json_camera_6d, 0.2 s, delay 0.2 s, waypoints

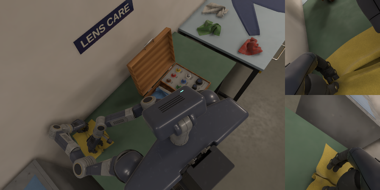R -290 345 1222, 11 48 87, -74 63 -25, 39, tips 15 21 126, 26 73 127, 7 77 128, -10 40 64, -21 40 57. L -401 245 1299, 11 47 87, -67 68 -28, 0, tips 16 -41 123, 23 -55 125, 6 -55 124, -10 -43 56, -22 -42 51. Base. Camera 1224, -11 -47 -87
{"right": {"position": [-0.290, 0.345, 1.222], "rotation": [0.670, 0.615, -0.416, -0.735, 0.628, -0.255], "gripper": 0.039, "thumb": [0.015, 0.021, 0.126], "index": [0.026, 0.073, 0.127], "middle": [0.007, 0.077, 0.128], "ring": [-0.010, 0.040, 0.064], "little": [-0.021, 0.040, 0.057]}, "left": {"position": [-0.401, 0.245, 1.299], "rotation": [0.731, 0.557, -0.395, -0.673, 0.683, -0.283], "gripper": 0.000, "thumb": [0.016, -0.041, 0.123], "index": [0.023, -0.055, 0.125], "middle": [0.006, -0.055, 0.124], "ring": [-0.010, -0.043, 0.056], "little": [-0.022, -0.042, 0.051]}, "base": [0.000, 0.000, 0.000]}

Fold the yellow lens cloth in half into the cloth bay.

{"right": {"position": [-0.292, 0.343, 1.216], "rotation": [0.670, 0.615, -0.416, -0.735, 0.628, -0.255], "gripper": 0.063, "thumb": [0.015, 0.007, 0.124], "index": [0.024, 0.084, 0.126], "middle": [0.006, 0.086, 0.126], "ring": [-0.010, 0.040, 0.066], "little": [-0.021, 0.040, 0.058]}, "left": {"position": [-0.401, 0.246, 1.299], "rotation": [0.737, 0.551, -0.391, -0.666, 0.690, -0.283], "gripper": 0.000, "thumb": [0.016, -0.043, 0.122], "index": [0.023, -0.053, 0.124], "middle": [0.006, -0.054, 0.124], "ring": [-0.011, -0.043, 0.055], "little": [-0.021, -0.041, 0.052]}, "base": [0.000, 0.000, 0.000]}
